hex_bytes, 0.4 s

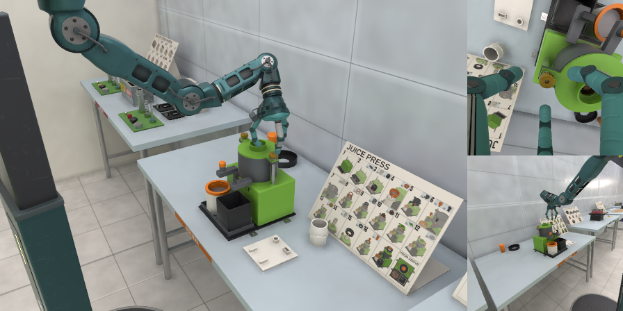R 109 556 1131, 0 100 0, -29 0 96, 68, tips 0 -42 153, 37 21 153, -37 21 153. Base. Camera 860, -1 46 89, 100 2 0

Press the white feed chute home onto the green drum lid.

80080080080080080089E8008008008008008008008008008847FF7C6
